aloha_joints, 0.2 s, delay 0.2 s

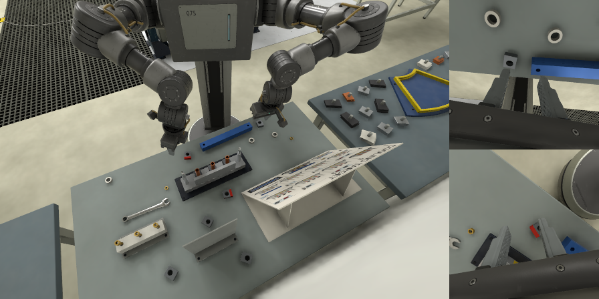R joints 110 5 -124 88 -72 23 95, 539 -146 99, -7 -21 -98, -95 30 0, 42. L joints 107 31 -113 116 -68 25 9, 413 198 99, -30 -9 -95, 27 -96 0, 42. Torso joints 695. Base. Camera 961 40 741, -53 1 -85, 3 100 -1
[1.866, 0.539, -1.980, 2.018, -1.182, 0.429, 0.161, 0.39, 1.921, 0.090, -2.164, 1.534, -1.258, 0.403, 1.661, 0.39, 0.695, 0.000, 0.000, 0.000]

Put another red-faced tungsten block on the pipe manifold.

[1.823, 0.602, -2.015, 2.072, -1.168, 0.389, 0.129, 0.39, 1.862, 0.000, -2.227, 1.253, -1.293, 0.671, 2.196, 0.39, 0.696, 0.000, 0.000, 0.000]
